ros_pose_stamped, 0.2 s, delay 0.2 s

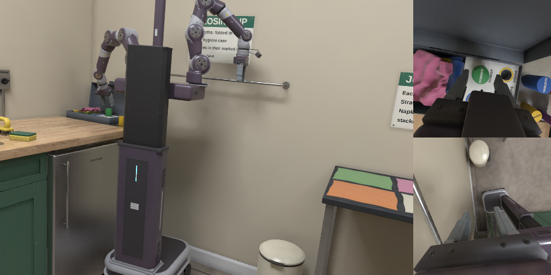R 173 -387 1274, 0 0 -100, -100 -1 0, 54. L 343 556 1025, 45 -5 -89, -11 -99 0, 60. Base. Camera -1624 -807 1270, 94 30 -18, 32 -94 9
right_pose: {position: {x: 0.1731, y: -0.3868, z: 1.2736}, orientation: {x: -0.710, y: 0.704, z: -0.001, w: 0.002}}
right_gripper: {position: 0.0536}
left_pose: {position: {x: 0.3428, y: 0.5562, z: 1.0252}, orientation: {x: 0.971, y: -0.055, z: 0.230, w: 0.012}}
left_gripper: {position: 0.0595}
base: {forward: 0.0000, left: 0.0000, turn_left: 0.000}

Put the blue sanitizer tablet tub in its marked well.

right_pose: {position: {x: 0.1733, y: -0.3867, z: 1.2736}, orientation: {x: -0.710, y: 0.704, z: 0.000, w: 0.002}}
left_pose: {position: {x: 0.3398, y: 0.5569, z: 1.0337}, orientation: {x: 0.972, y: -0.056, z: 0.230, w: 0.015}}
base: {forward: 0.0001, left: -0.0001, turn_left: 0.000}
